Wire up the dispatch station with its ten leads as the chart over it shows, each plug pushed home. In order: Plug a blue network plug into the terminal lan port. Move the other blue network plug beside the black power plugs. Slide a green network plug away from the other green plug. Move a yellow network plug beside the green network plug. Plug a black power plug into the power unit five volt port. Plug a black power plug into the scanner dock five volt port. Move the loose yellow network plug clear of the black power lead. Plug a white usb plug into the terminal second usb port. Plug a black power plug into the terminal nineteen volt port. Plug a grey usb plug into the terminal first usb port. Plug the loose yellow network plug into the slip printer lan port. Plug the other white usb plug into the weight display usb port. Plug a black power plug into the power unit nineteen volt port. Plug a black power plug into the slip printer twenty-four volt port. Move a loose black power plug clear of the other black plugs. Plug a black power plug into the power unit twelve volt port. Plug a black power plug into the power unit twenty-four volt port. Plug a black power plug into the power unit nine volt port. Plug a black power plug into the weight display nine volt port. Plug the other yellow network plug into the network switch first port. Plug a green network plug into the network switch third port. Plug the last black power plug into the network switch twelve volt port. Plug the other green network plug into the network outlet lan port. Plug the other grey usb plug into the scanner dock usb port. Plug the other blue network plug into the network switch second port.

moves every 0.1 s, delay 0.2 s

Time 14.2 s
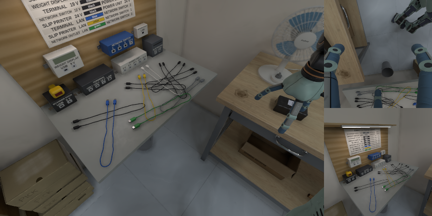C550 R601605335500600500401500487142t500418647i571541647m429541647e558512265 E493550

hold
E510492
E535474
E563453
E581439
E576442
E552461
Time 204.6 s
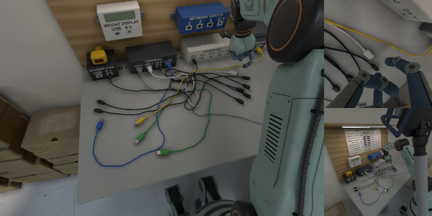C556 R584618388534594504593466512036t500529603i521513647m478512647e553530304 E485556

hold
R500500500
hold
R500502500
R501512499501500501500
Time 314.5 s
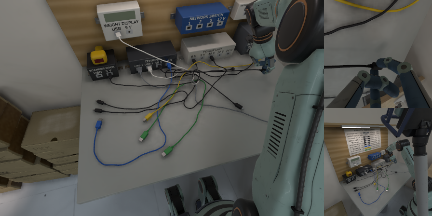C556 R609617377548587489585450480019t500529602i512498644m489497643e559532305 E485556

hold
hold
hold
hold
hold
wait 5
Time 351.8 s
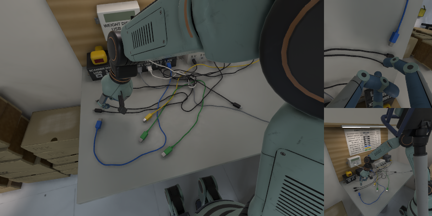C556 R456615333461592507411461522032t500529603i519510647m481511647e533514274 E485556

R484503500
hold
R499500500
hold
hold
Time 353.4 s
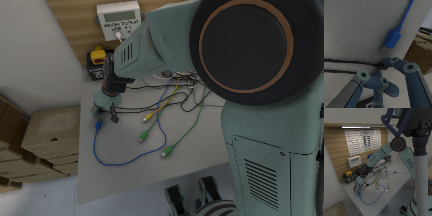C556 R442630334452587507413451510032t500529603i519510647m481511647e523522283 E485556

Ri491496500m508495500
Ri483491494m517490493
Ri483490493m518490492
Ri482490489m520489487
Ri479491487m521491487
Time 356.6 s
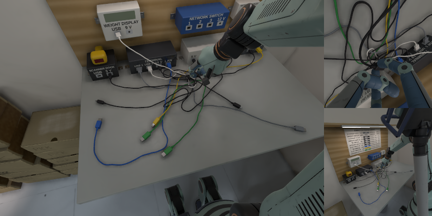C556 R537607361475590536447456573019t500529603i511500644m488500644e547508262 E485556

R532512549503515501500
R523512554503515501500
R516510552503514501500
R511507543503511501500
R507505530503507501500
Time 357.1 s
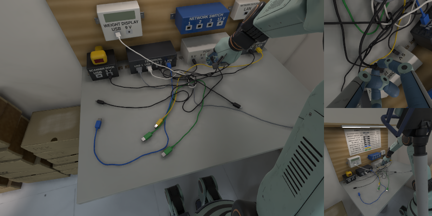C556 R555612385483588544470453583019t500529603i511500644m488500644e551514279 E485556

R503502516502504500500
hold
hold
R500500500501500500500
hold
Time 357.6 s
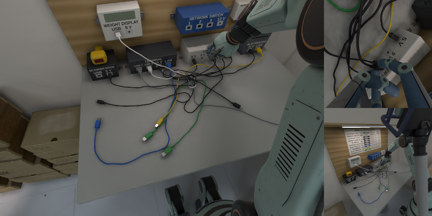C556 R558614396487587548478450584019t500529603i511500644m488500644e552520289 E485556

hold
R496508500501500500500
R491516500502499501500
R487522500503499501500
R487522501503499501500
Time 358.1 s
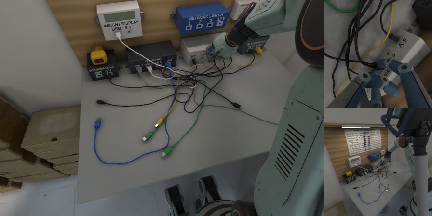C556 R557615396487586549478449583019t500529603i511500644m488500644e552520289 E485556

R489516505
R493508509501500500500
R496503506
hold
hold
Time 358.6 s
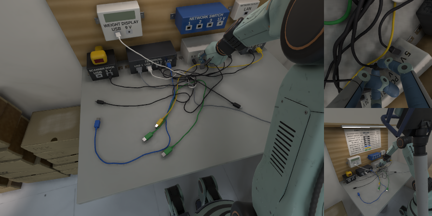C556 R551624398486584552478446581019t500529603i511500644m488500644e551522293 E485556

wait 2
R500500501501501500500
R500500501502502501500
R500500501501502501500
R500499502
R499500502
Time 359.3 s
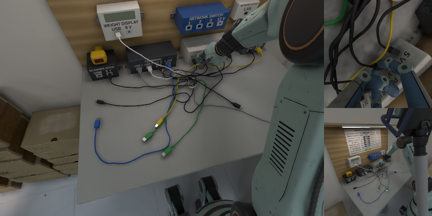C556 R551625399486583554479444580019t500529603i511500644m488500644e551523294 E485556

R499500503
R500500503
R500500503
R499500503
R499500504
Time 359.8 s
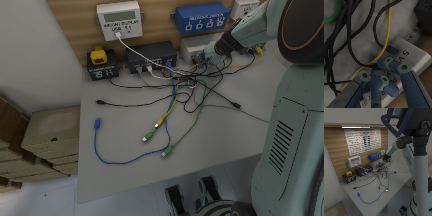C556 R551624400486583554480444581018t500529603i511500644m488500644e551523295 E485556

R499500504
R499501504
R499501505
R499501506500500501500
R500501506498500507500
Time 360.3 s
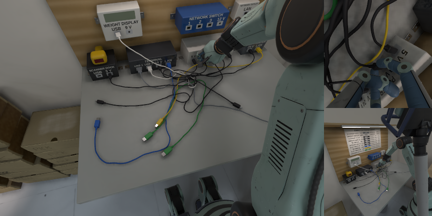C556 R550624401486583554480444581019t500529603i512498643m489498643e551524295 E485556

R500501507497500512500
R499501507500500503500
R497501506503500489500
R495502505504500482500
R496502506504500484500
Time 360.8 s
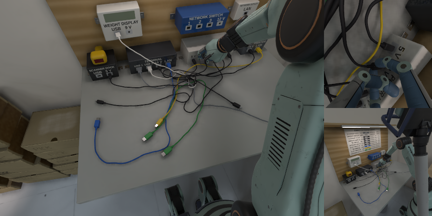C556 R550624403479583552485445582020t500529603i512495641m489495642e552525298 E485556

R498501507502500497500
R499501507499500510500
R500501507498500509500
R499501507
R498501505500500501500
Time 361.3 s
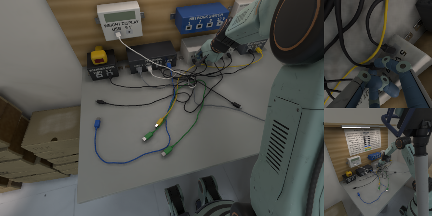C556 R550624403489583554478445580021t500529603i511493641m488493641e550525297 E485556

hold
R499501504
hold
R499501503
R500501499
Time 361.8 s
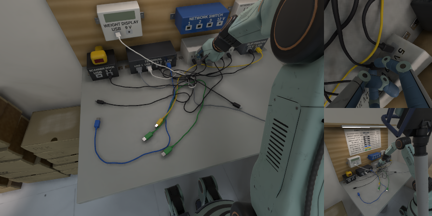C556 R549624404486583554480445581021t500529603i511493641m488493641e550525298 E485556

R501501495
R501501496
hold
hold
Ri510506499m490505499
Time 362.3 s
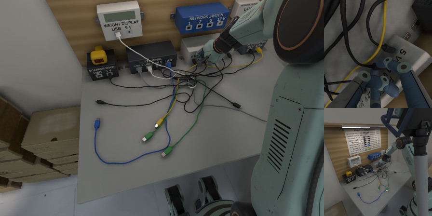C556 R550624402486583554480444581019t500529603i511498643m488498643e551524296 E485556

hold
Ri510505499m490505499
Ri511508502m490508501
Rt500500499i503506504m498507503
Ri498505504m502506504
Ri495503503m505503503
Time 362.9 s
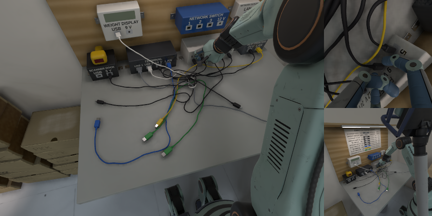C556 R550624402486583554480444581035t500529603i523506642m477505643e551524296 E485556

hold
Ri495502501m505501501
Rt500500501i494502501m505502501
Ri494503501m505502501
Ri496504501m504503501
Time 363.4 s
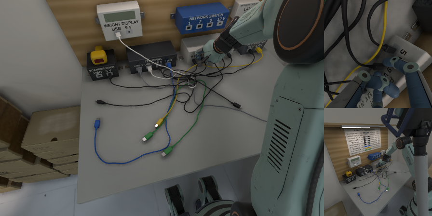C556 R550624402486583554480444581031t500529602i518509646m482509647e551524296 E485556

R500499500i499504500m501503500
R501492493i504504500m497503499
R500484484500499500500i508504499m493503498
R492480473499496499500i506500500m495500500
R482479464498493498500i502498500m498499501
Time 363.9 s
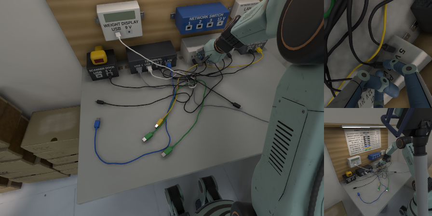C556 R550622400486583554480444581030t500529603i516513647m484512646e551523294 E485556

R473480460497490497500i499497500m501498501
R468481458496489497500i498498500
R465481457496488498500
R465481456497487498500
R465482457497487498500
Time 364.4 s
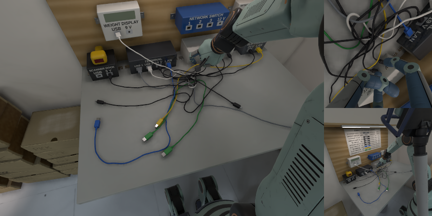C556 R538611380482586548465448578032t500529603i519511647m481511647e548513277 E485556

R465483457496487498500
R464484458496487499500
R461485460497487499500
R457488463497486499500
R453493467497485499500
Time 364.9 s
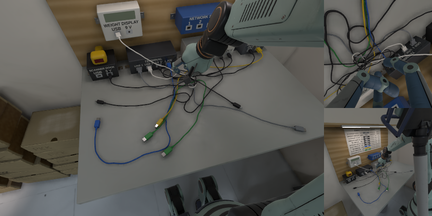C556 R521603359475588540448453571031t500529603i519510647m482510647e548508257 E485556

R449499474498484500500
R447504481498485500500
R444509488498485501500
R444514493498485501500
R443518498499486501500
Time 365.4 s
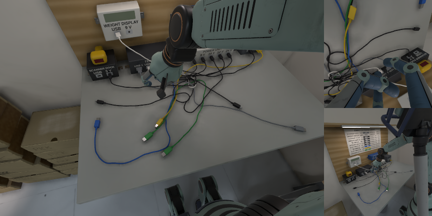C556 R492600342467590529428457555031t500529603i519510647m482510647e550507253 E485556

R444520502499487502500
R445520504499487502500
R446520505500487502500
R447520504500487503500
R452519503500489503500
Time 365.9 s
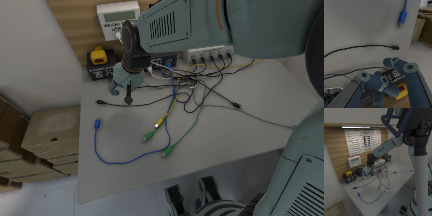C556 R462610342461590518417457536031t500529603i519510647m482510647e538512270 E485556

R462515503500491503500
R474510502501494502500
R486505501
R495502500500499501500
hold
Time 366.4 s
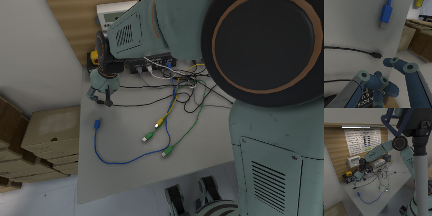C556 R442618343456589511414454522031t500529603i519510647m482510647e525520282 E485556

hold
R500508501500500501500
R499516502501499501500
R499520502501499501500
R499520501500499501500
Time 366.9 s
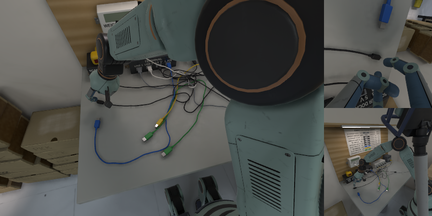C556 R442620343455588511414453522031t500529603i519510647m482510647e524521283 E485556

R499519500500499501500
R499515500
R500508500
hold
hold
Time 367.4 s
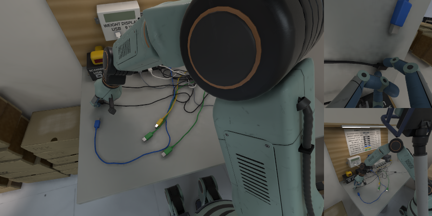C556 R441630344453588511415452520031t500529603i519510647m482510647e521524286 E485556

R500500500
Ri492495500m508495500
Ri483491494m517491494
Ri483490493m517490493
Ri481490489m520489487
Ri479492487m521491487
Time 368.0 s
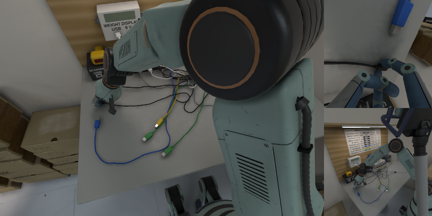C556 R441630344453588511415452520022t500529603i513507646m487507646e521524286 E485556

Ri479494487m520494488
Ri479496488m520496489
R500501500500500500500
hold
hold
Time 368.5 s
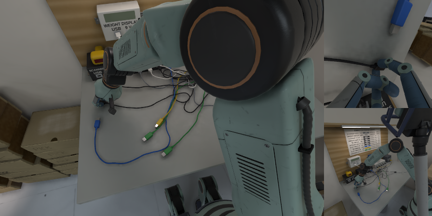C556 R441630344453588511415452520019t500529603i512501644m489501645e521524286 E485556

R501490500
R503478501500502500500
R511467503499507499500
R520460506498513497500
R526458508498517496500
R529458509499519497500
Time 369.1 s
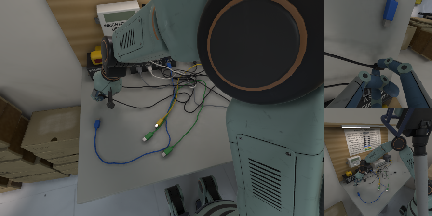C556 R445619345455588514416453527019t500529603i511501644m488501645e524521283 E485556

R530459510499520497500
R531458512499520497500
R529461516500520498500
R529462522501521499500
R528467527501521499500
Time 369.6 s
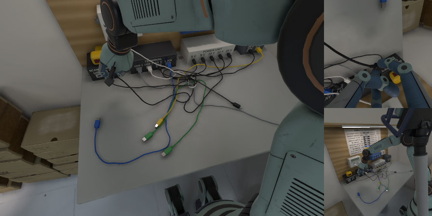C556 R459598350465590525427457553019t500529603i511501644m488501645e535513273 E485556

R528469533502521499500
R526473537502521500500
R522477540503521501500
R511487544504521502500
R501497545504519502500
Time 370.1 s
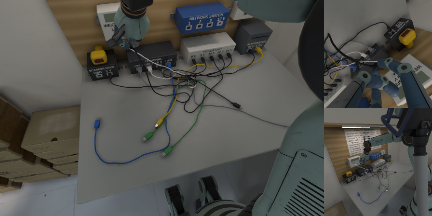C556 R475579368478589539455455578019t500529603i511501644m488501645e538512271 E485556

R496503537503515501500
R495503526503510501500
R497502513502505501500
hold
R499501500501500500500
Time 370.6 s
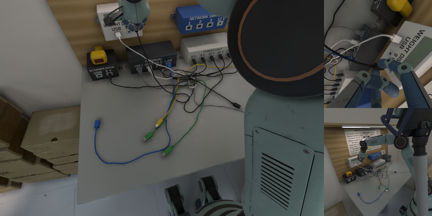C556 R476577387488587548479450584019t500529603i511501644m488501645e531519283 E485556

hold
R500500500
hold
R500500500
hold
hold
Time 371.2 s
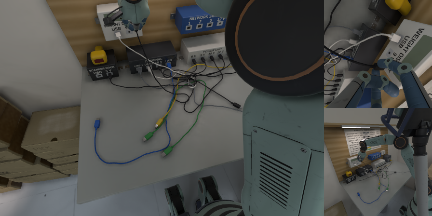C556 R476578387488586549480450584019t500529603i511501644m488501645e531519283 E485556

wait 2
R495507500
R490515501501500500500
R487520502
R487520503502500500500
R489514507
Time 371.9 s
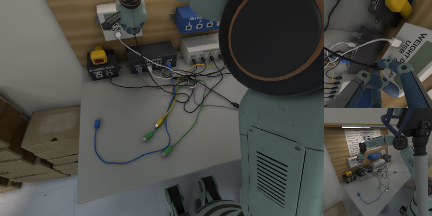C556 R473582387488586549480449584019t500529603i511501644m488501645e530520284 E485556

R493507509
R497502507
hold
R500500500
hold
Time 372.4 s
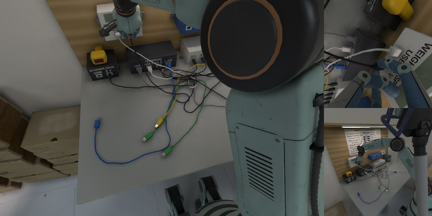C556 R469587391488585551480448583019t500529603i511501644m488501645e526523287 E485556

hold
R500499500501499501500
R500499501
R500499501
R499500502
R499500502
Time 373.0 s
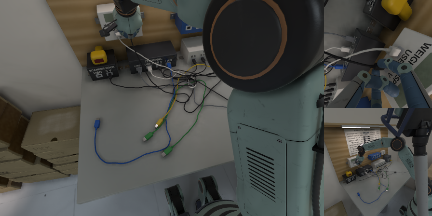C556 R469587391487585551479447582018t500529603i511501644m488501645e527523287 E485556

R499500503
R499500503
R499500503
R499500503
R499500503
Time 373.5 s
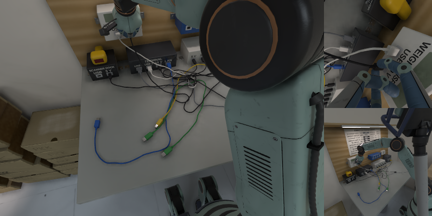C556 R469587392487585551479447582018t500529603i510500644m488500644e526524288 E485556

R499501503
R499501503
hold
R500500502
hold
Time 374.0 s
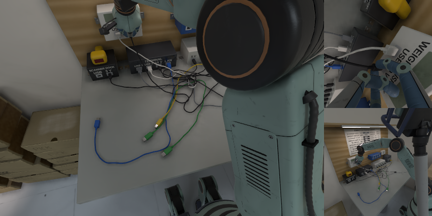C556 R468587393487585551480447582018t500529603i509498642m488498644e525524289 E485556

hold
hold
hold
R499500502500500501500
R499501502498500507500
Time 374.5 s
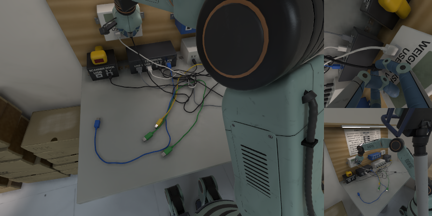C556 R469587393487585551480447582018t500529603i509497642m488498644e525524289 E485556

R500501503497499512500
R499501505500500503500
R497501506503500490500
R495501507504500484500
R495501508505500484500
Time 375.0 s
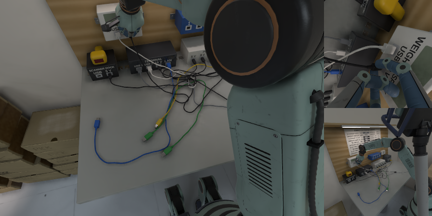C556 R468587394480584550484447583019t500529603i510496642m487497644e526524290 E485556

R497501507502500496500
R500501506498500509500
R501502505498500509500
hold
R499502504500500501500
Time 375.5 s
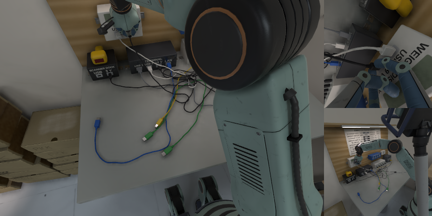C556 R467586396490585552478447582021t500529603i510494641m487493642e523526292 E485556

hold
hold
hold
R500502505498499508500
R500502506497499513500
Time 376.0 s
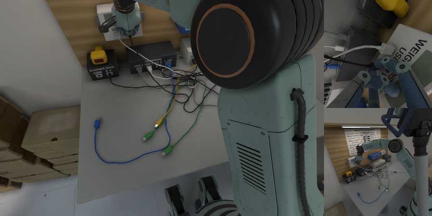C556 R468586396487585552480447582021t500529603i510494641m487493642e524526291 E485556

R500502506500500503500
R497502505503500490500
R495503504504500483500
R497502503504500484500
R499501503501500497500t500499498
